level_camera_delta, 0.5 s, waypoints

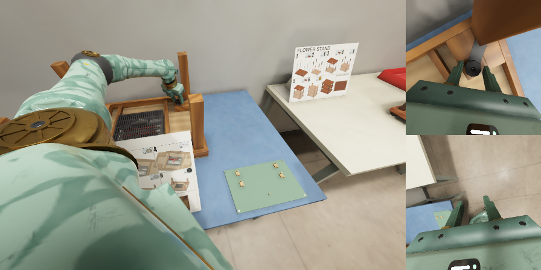R 581 189 -79, 18 98 10, 22 6 -97, 45. L -145 474 662, 12 96 23, 89 0 -45, 45. Base. Head 48 50. Camera 545, 0 77 64, 100 0 0

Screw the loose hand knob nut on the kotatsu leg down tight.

R500500500 L501500501500385499500 B500500500
